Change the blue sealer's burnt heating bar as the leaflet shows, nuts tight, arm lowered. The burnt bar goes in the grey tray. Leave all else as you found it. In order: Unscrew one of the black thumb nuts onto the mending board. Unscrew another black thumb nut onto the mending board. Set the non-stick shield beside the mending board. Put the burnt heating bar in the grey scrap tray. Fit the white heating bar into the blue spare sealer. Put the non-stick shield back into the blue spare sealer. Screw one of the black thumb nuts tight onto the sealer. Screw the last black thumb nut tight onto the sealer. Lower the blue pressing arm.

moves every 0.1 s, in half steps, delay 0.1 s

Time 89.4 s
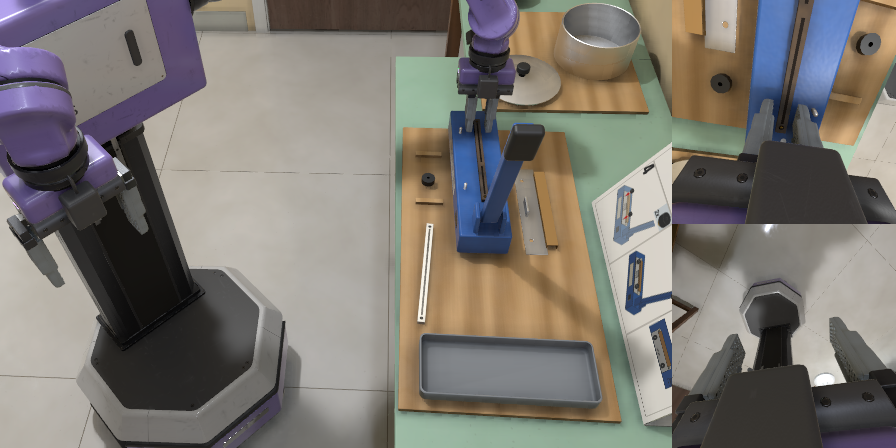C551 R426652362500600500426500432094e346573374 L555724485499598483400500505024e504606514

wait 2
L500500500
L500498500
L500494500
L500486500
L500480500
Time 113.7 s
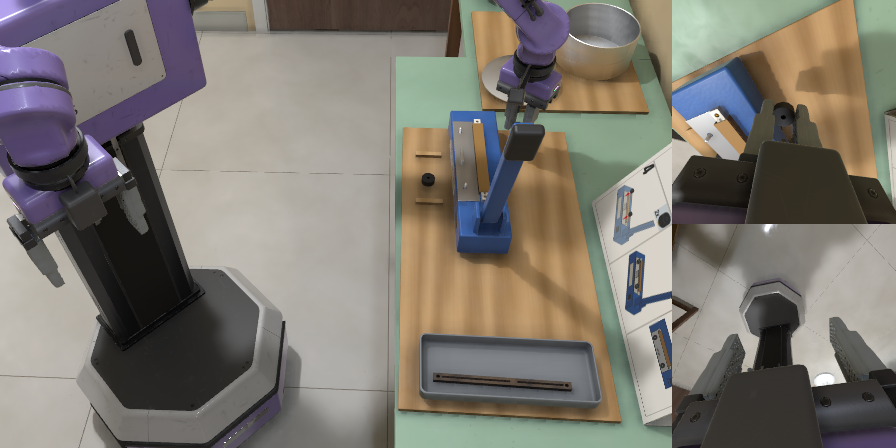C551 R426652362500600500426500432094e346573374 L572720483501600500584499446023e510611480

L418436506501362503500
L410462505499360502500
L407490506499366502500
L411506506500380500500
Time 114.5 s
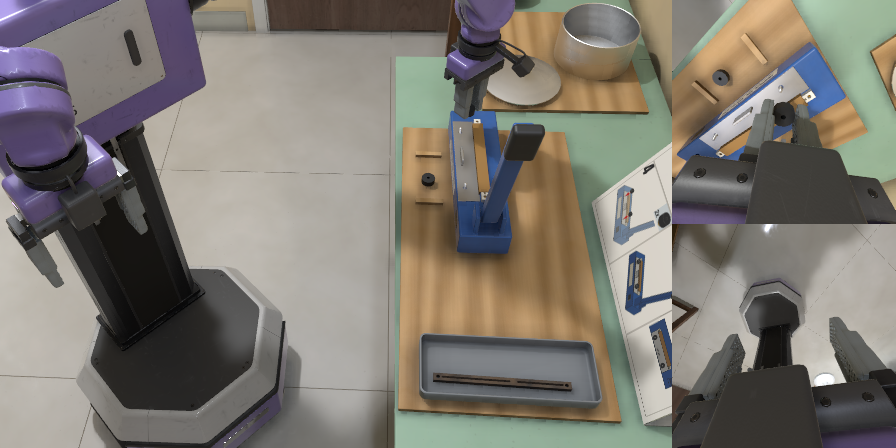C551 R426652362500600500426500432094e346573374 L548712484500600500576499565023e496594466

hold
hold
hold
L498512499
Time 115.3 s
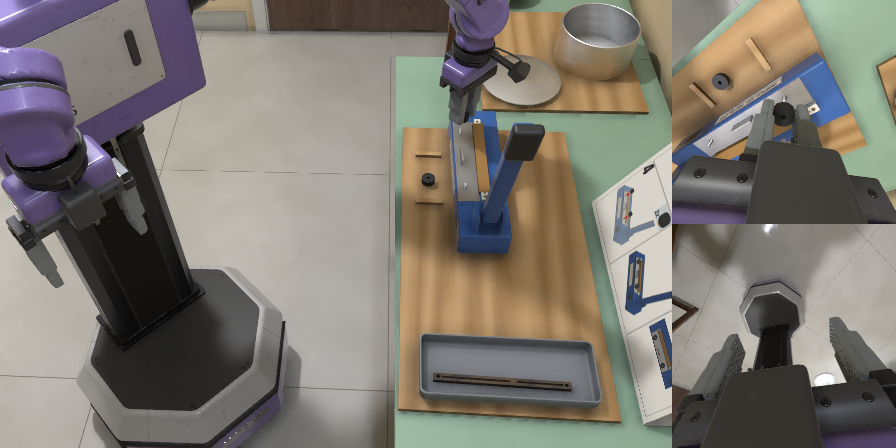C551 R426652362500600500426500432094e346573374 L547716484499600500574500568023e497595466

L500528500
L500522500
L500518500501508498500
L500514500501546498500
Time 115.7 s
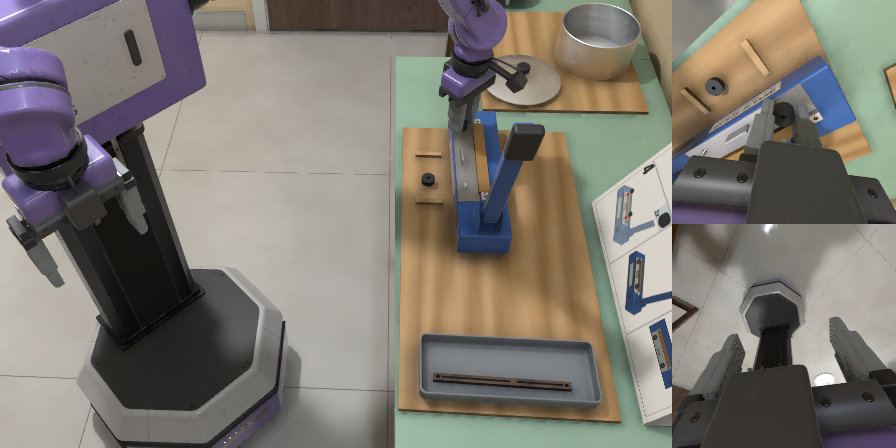C551 R426652362500600500426500432094e346573374 L547721484500600500574500568023e500599466

L499508502500590500500
L500504500500626500500
L500504500500644500500
L500504500500650500500
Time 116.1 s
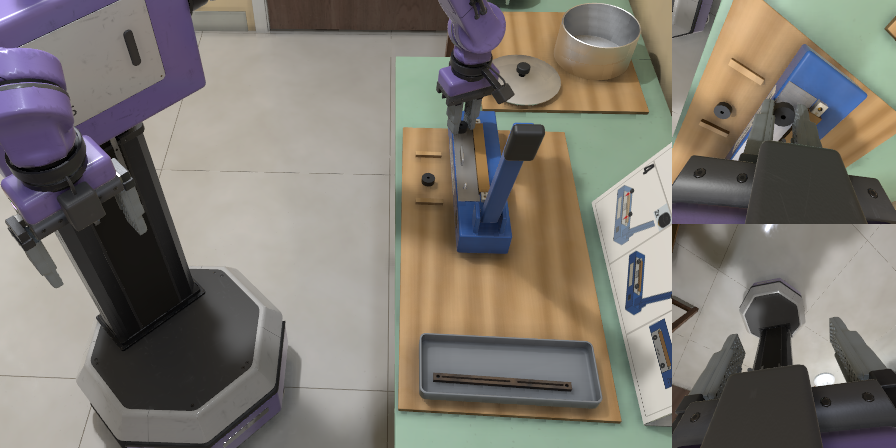C551 R425652362500600500426500432094e346573374 L547722484500600501597500526023e501598470

L500504500499650502500
L500504500499652502500
L500504500499652502500
L500504500499652502500
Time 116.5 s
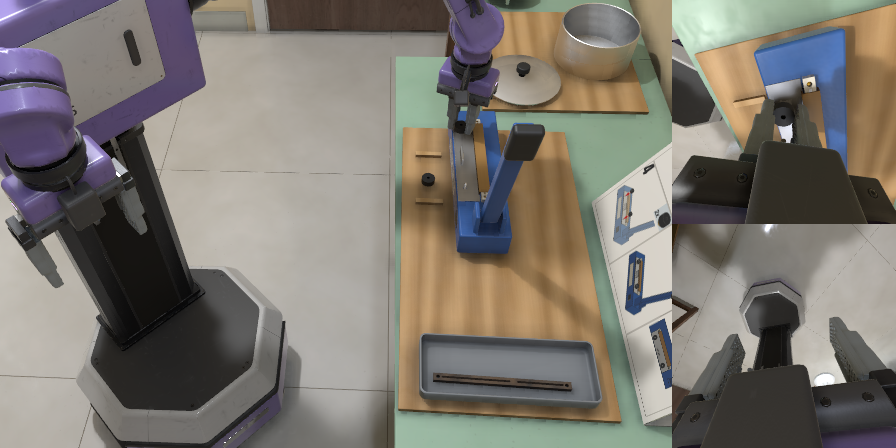C551 R425652362500600500426500432094e346573374 L547722484501600501584500446023e502596478

L500504500499652502500
L500504500499652502500
L500504500499652502500
L498504499500652500500
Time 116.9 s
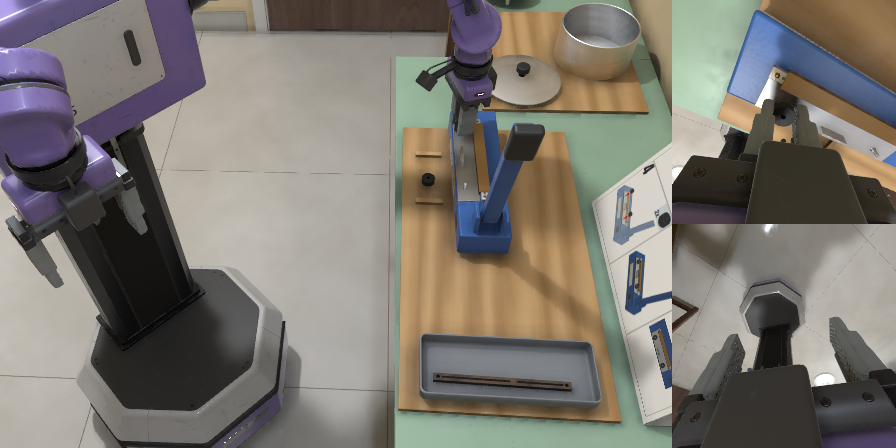C551 R426652362500600500426500432094e346573374 L547722484500600500515500401023e503596488

L498504499500652500500
L498504499500652500500
L498504499500652500500
L498504499500650500500
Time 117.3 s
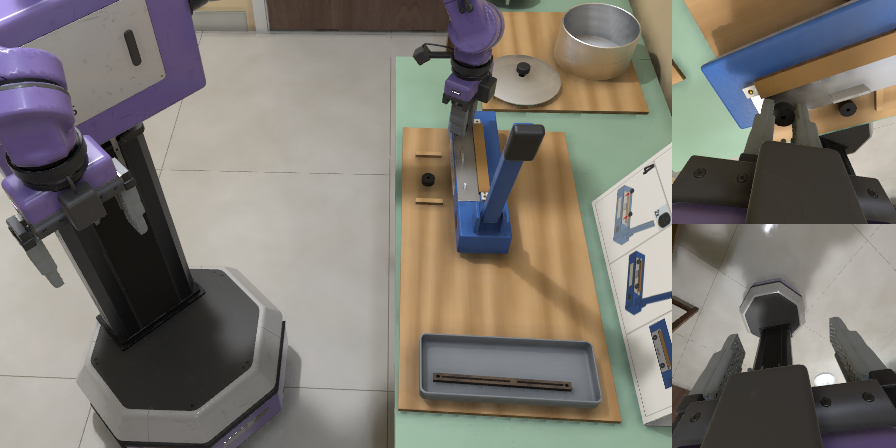C551 R426652362500600500426500432094e346573374 L547722484501600500436500423023e503597498

L498504499500650500500e498528575
L498504499500652500500
L497504501500652500500e497530564
L497504501500652500500e498520542
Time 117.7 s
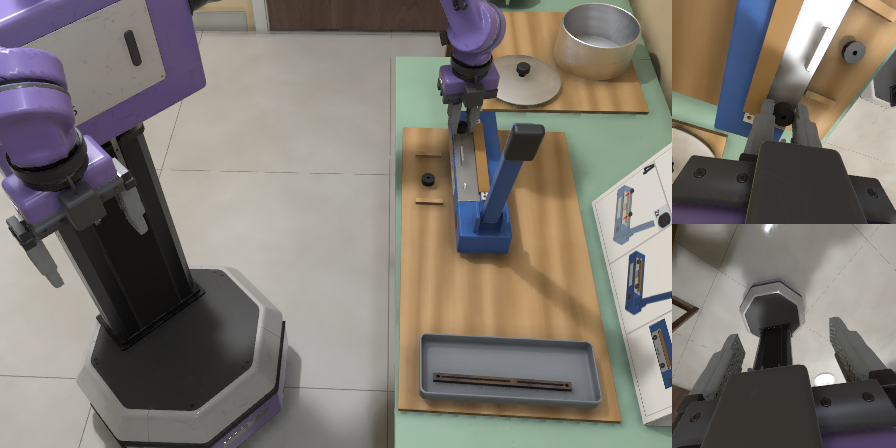C551 R426652362500600500426500432094e346574374 L547722484500600500400500495023e502600509

L497504501500644500500e500514523
L499504502500604500500
L500504500500560500500
hold
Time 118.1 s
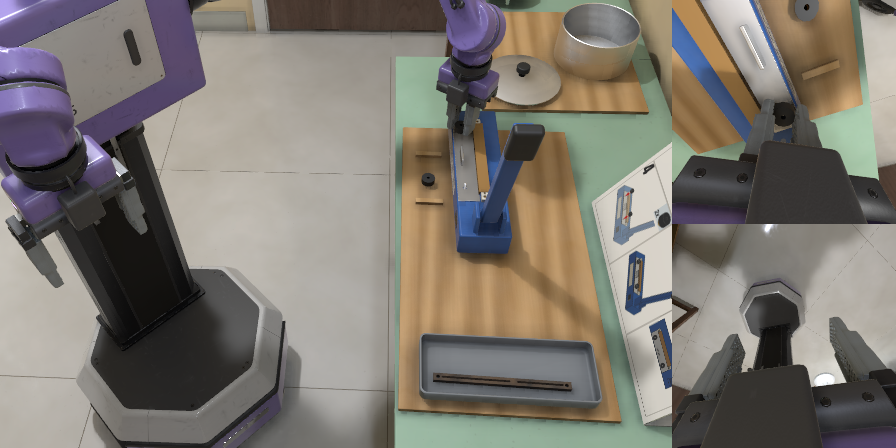C551 R426652362500600500426500432094e346573374 L547722484500600500422500562023e502603515

hold
hold
hold
L500504500500500500510
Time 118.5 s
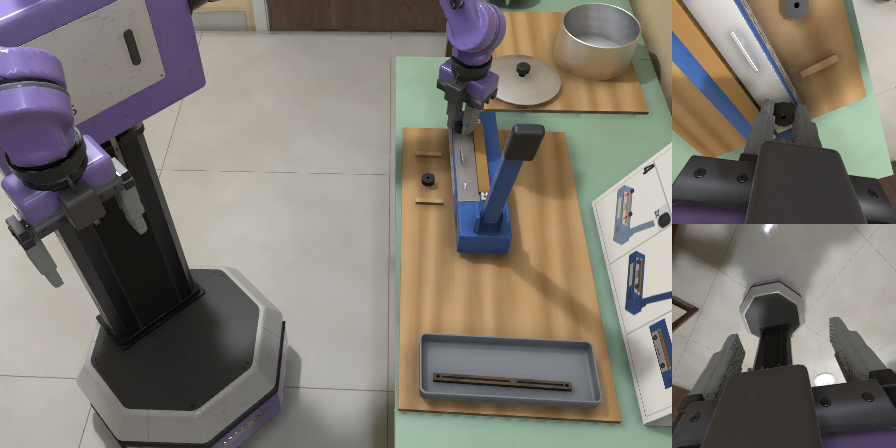C551 R425652362500600500426500432094e346573374 L547722484500600500426500567023e502603515

L500504500500500500508
L500502500
hold
L499498502500476500500
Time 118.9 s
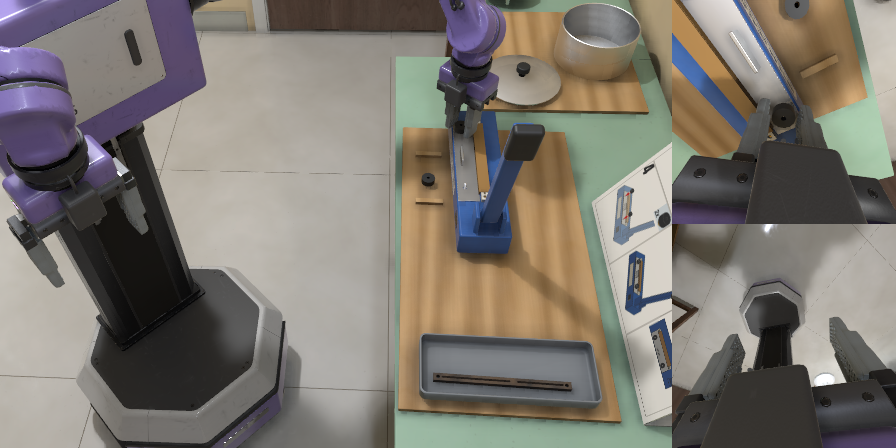C551 R426652362500600500426500432094e346573374 L547723484500600500426500567031e502604515

L499498502500430500500
L501500503500388500500
L500500500500364500500
L500500500500354500500
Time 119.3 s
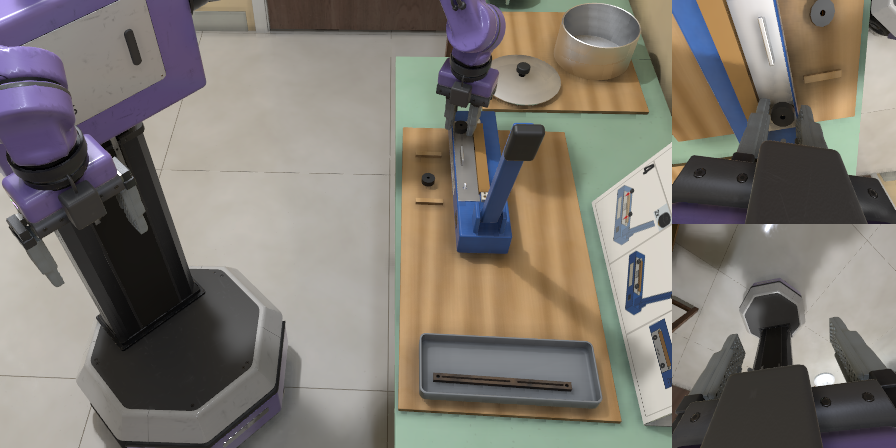C551 R426652362500600500426500432094e346573374 L547723484500600500406500534031e503601511

L500498500500352500500
L500500500500350500500
L500500500500350500500
L500500500500350500500
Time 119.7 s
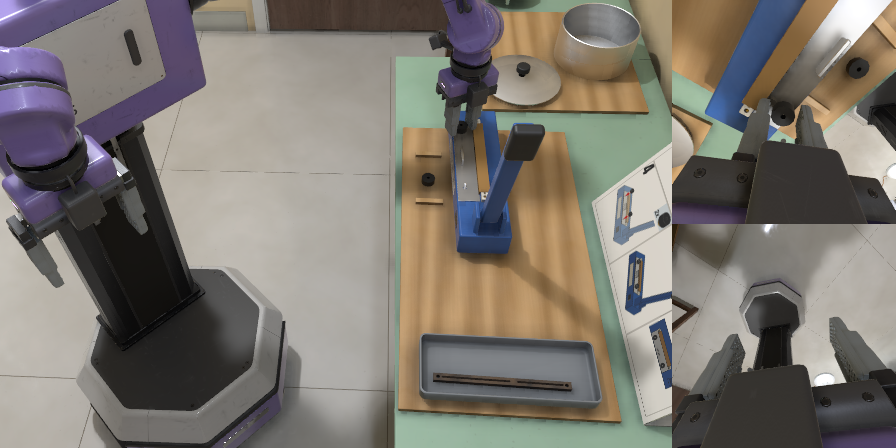C551 R426652362500600500426500432094e346573374 L547723484500600500412500453031e503597499

L502498501500350500500
L500498500500350500500
L501498498500350500500
L500500500500350500500
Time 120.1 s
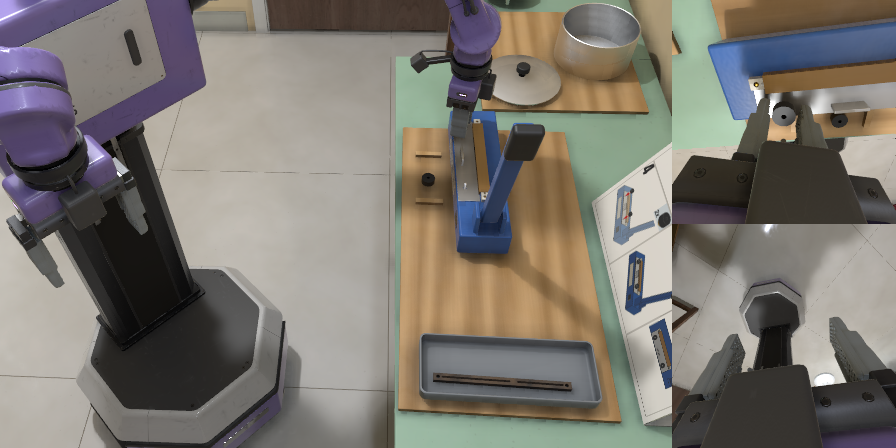C551 R426652362500600500426500432094e346573374 L547722484500600500466500406031e503596489

L500500500500352500500
L500500500500352500500
L500500500500352500500
L500500500500350500500
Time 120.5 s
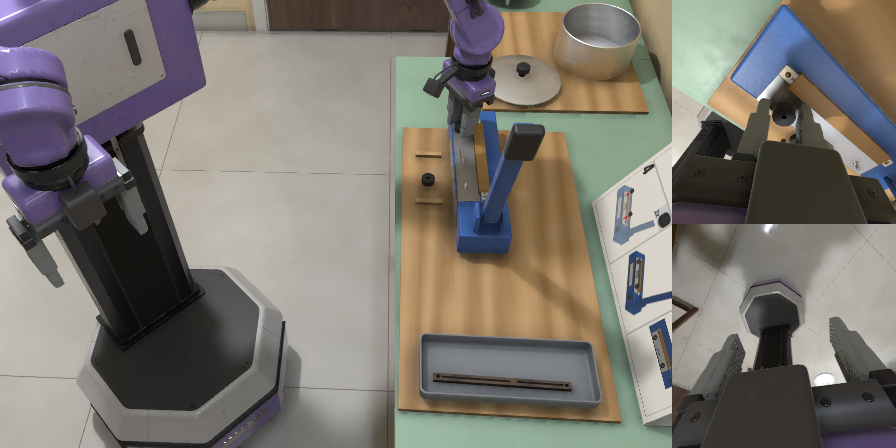C551 R426652362500600500426500432094e346573374 L547722484500600501556501417031e502596479

L501498498501350498500
L500498500501350498500
L500500500501350498500
L500500500500350500500
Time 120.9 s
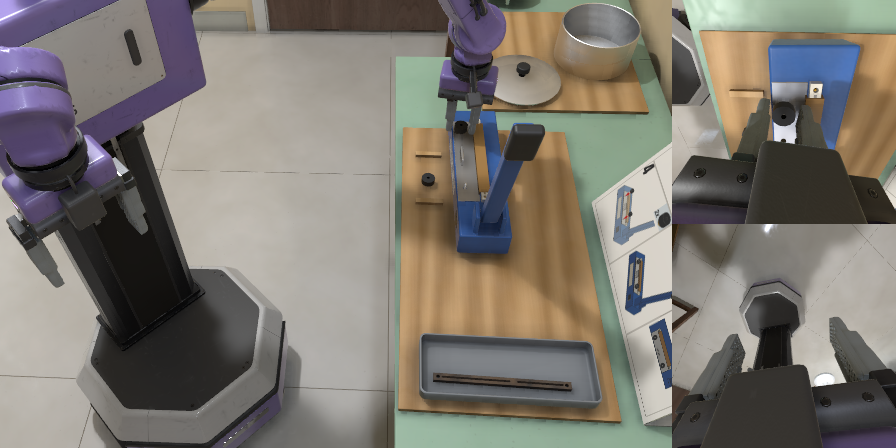C551 R426652362500600500426500432094e346573374 L547722484500600501599500487031e501598470

L500500500498350499500
L500500500498376499469
L500500500500420500500
hold
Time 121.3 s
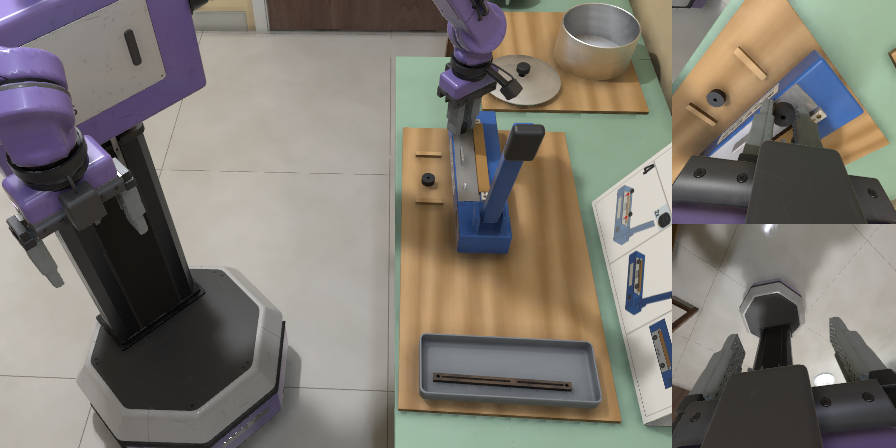C551 R426652362500600500426500432094e346573374 L547722484500600500580500560024e500601463

hold
L500500500500522500500
L500500500500570500500
L500500500500612500500
